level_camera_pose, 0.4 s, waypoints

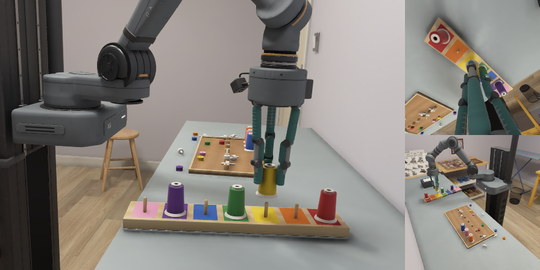R 134 224 680, 0 100 1, -6 1 -100, 31. Base. Camera 335, 1 22 98, 100 -5 0
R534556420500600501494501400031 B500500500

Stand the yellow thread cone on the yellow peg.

R534557420500600500494500400025
